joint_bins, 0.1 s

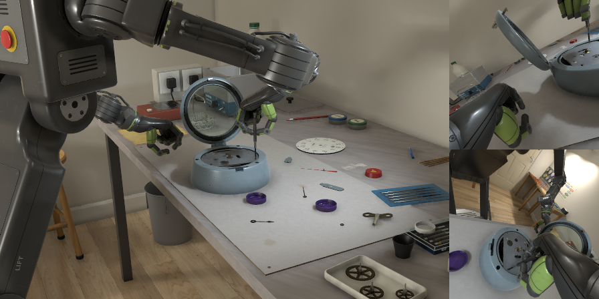R joints 59 45 -71 75 113 -79 -94, 460 -205 121, 0 9 -100, -40 91 8, 0, tips 18 36 106, 19 53 108, 7 45 62, -10 43 56, -22 42 51. L joints 44 43 -92 103 -17 -37 98, 450 78 26, 22 -29 -93, -91 29 -31, 3, tips 17 -34 107, 18 -60 107, 6 -43 74, -10 -40 66, -21 -39 59. Torso joints 472. Base. Camera -620 -997 554, 73 60 -33, 62 -78 -4

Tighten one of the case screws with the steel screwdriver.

126 142 122 149 121 161 165 0 127 129 127 128 127 127 128 128 128 128 128 128 128 128 128 129 128 128 129 129 128 127 8 128 128 128 128 128 128 128 128 128 128 128 128 128 128 128 127 128 128 128
